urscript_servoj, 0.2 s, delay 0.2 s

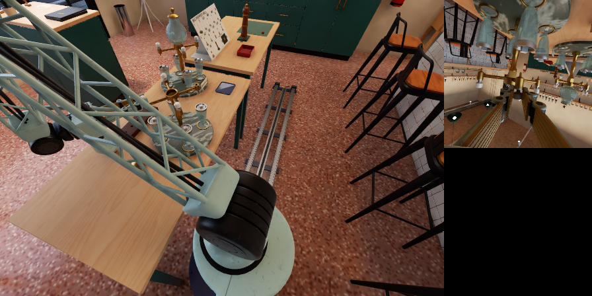R joints 1 51 115 -62 96 -14, 552 -307 261, -50 -87 0, 87 -50 -2, 22. Torso joints 54. Base. Camera 9 141 727, 24 -58 -78, -93 -38 0
servoj([0.0206, 0.8868, 2.0099, -1.0835, 1.6817, -0.2379])
rq_move(224)
set_torso([0.054])
set_base([0.000, 0.000, 0.0000])

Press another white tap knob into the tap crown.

servoj([0.0297, 0.8197, 2.0293, -1.0749, 1.6103, -0.2658])
rq_move(241)
